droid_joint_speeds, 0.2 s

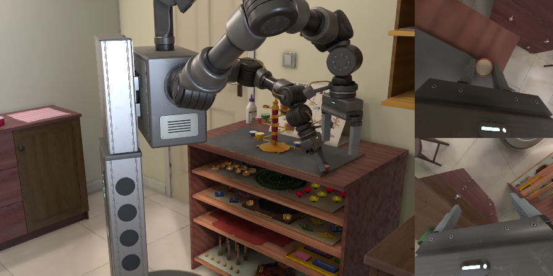R joints -12 127 11 118 -67 30 132, 382 -495 271, 0 0 -100, 0 100 0, 110. L joints 85 2 -105 76 -47 -14 -67, 612 -76 32, 33 -37 -87, -74 -67 0, 37. Torso joints 632. Base. Camera -263 -1435 619, 29 91 -29, 95 -30 -2

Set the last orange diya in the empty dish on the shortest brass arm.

[0.01, 0.00, 0.00, 0.01, 0.00, 0.00, 0.01, 0.00, 0.23, 0.27, 0.14, 0.49, -0.24, -0.01, 0.22, 0.70, 0.000, 0.000, 0.000, 0.00]
